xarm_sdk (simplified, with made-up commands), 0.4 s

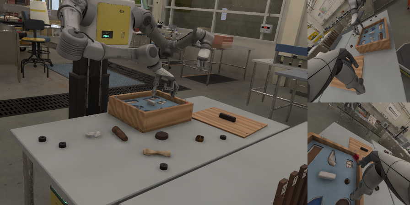R 514 54 154, 0 2 -100, 33 94 2, 91, tips 10 -4 134, 25 104 137, 7 102 136, -11 43 71. L 376 484 212, 0 0 -100, -58 82 0, 23, tips 15 -24 123, 17 -78 124, 7 -47 80, -11 -43 71. Base. Camera 1464 -913 529, -69 66 -30, 66 74 10
right.set_servo_cartesian([513.9, 54.1, 154.2, 178.9, -0.5, 160.9])
right.set_gripper_position(744)
right.move_thumb(9.7, -3.7, 134.1)
right.move_index(25.1, 104.3, 137.2)
right.move_middle(6.5, 102.0, 135.5)
right.move_ring(-10.6, 43.4, 70.9)
left.set_servo_cartesian([376.1, 484.3, 212.3, -180.0, 0.2, -144.7])
left.set_gripper_position(185)
left.move_thumb(15.2, -23.6, 122.5)
left.move_index(16.8, -77.7, 123.9)
left.move_middle(6.7, -47.0, 80.1)
left.move_ring(-10.9, -43.5, 71.0)
base.move(0.0, 0.0, 0.0)

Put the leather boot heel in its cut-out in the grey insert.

right.set_servo_cartesian([555.6, 16.9, 137.3, 179.0, -0.5, 169.9])
right.set_gripper_position(620)
right.move_thumb(10.8, 6.1, 134.0)
right.move_index(26.1, 98.7, 136.0)
right.move_middle(6.5, 95.3, 135.5)
right.move_ring(-10.6, 43.6, 70.7)
left.set_servo_cartesian([376.1, 484.1, 212.4, -180.0, 0.2, -144.7])
left.set_gripper_position(189)
left.move_thumb(15.2, -23.8, 122.1)
left.move_index(16.6, -77.6, 123.9)
left.move_middle(6.7, -47.0, 79.9)
left.move_ring(-10.9, -43.8, 70.6)
base.move(0.1, 0.1, 0.0)
